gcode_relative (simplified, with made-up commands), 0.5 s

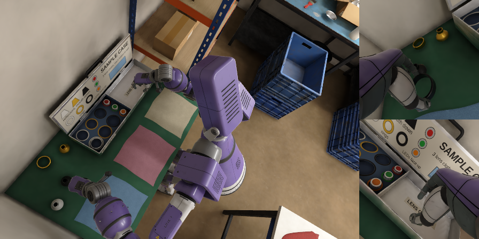R 485 -151 142, 0 0 -100, 98 20 0, 22, tips 15 21 124, 15 73 125, 6 44 74, -10 40 66. L 462 396 68, 0 0 -100, -99 -13 0, 36, tips 15 -11 124, 15 -81 125, 6 -44 64, -10 -42 56. Base. Camera 253 411 1175, -3 -45 -89, -87 -42 25

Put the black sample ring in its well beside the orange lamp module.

T1 G91 G1 X0.0 Y0.0 Z0.0 A0.0 B0.0 C0.0 S22.0
T2 G91 G1 X10.2 Y-56.1 Z24.6 A0.0 B0.4 C-8.8 S20.8
